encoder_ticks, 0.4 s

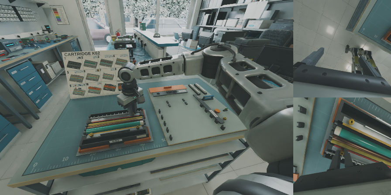R joints 99 31 -106 91 97 -78 -144, 477 -129 64, 0 0 -100, -39 92 0, 13. L joints 2 112 10 113 115 -92 25, 334 391 221, 0 0 -100, 0 -100 0, 110. Torso joints 422. Base. Head -25 37. Camera 119 -37 429, 72 -34 -60, -42 -91 0
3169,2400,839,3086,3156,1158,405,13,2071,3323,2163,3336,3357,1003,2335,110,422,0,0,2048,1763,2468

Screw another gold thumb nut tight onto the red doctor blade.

3187,2398,815,3088,3172,1175,985,9,2072,3324,2164,3336,3358,1002,2335,110,421,0,0,2048,1763,2468
